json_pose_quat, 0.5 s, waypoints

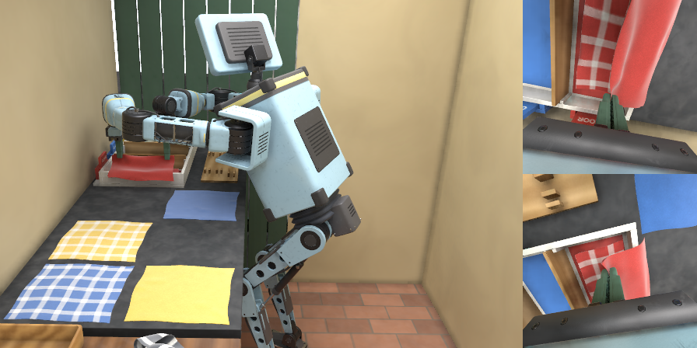R 468 101 909, -1 0 -100, -46 89 0, 2. L 635 186 912, 1 -1 -100, -45 89 -1, 2. Base. Camera -674 1620 1569, 40 -84 -36, -90 -44 3
{"right": {"position": [0.468, 0.101, 0.909], "rotation": [0.006, 0.235, -0.972, 0.001], "gripper": 0.002}, "left": {"position": [0.635, 0.186, 0.912], "rotation": [0.001, -0.229, 0.973, -0.006], "gripper": 0.002}, "base": [0.000, 0.000, 0.000]}

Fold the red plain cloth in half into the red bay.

{"right": {"position": [0.479, 0.077, 0.883], "gripper": 0.003}, "left": {"position": [0.646, 0.162, 0.885], "rotation": [0.002, -0.230, 0.973, -0.006]}}
